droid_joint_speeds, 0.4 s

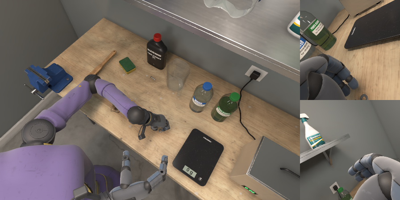R joints 127 18 -76 118 -135 78 -26, 457 78 412, 39 87 -30, 92 -36 14, 83, tips 17 -11 104, 26 92 107, 7 92 107. L joints 71 55 -60 117 48 -81 55, 549 265 42, 1 0 -100, -100 -1 -1, 19, tips 17 -23 106, 26 -57 107, 7 -57 107. Torso joints 270. Camera 462 3 891, 7 45 -89, 99 -17 -1

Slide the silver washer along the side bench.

[0.00, 0.00, 0.00, 0.00, 0.00, 0.00, 0.00, 0.00, 0.000, 0.000, 0.000, 0.000, 0.000, 0.000, 0.000, 0.000, 0.000, -0.08, -0.07, -0.05, -0.02, -0.13, 0.04, 0.06, 0.77, 0.000, 0.000, 0.000, 0.000, 0.000, 0.000, 0.000, 0.000, 0.000, 0.000]
